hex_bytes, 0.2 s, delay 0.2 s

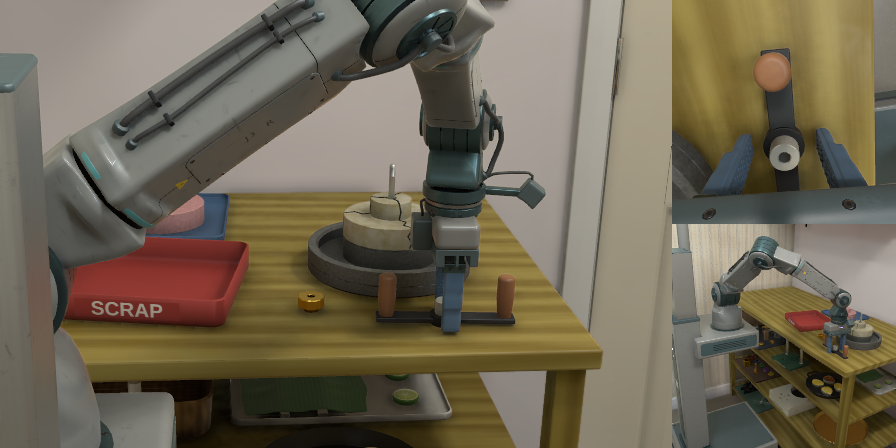R 141 503 1190, 1 100 1, 3 0 -100, 56. Base. Camera 519, 1 32 95, 100 -2 0

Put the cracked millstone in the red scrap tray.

7D576F62380080080053C800800800
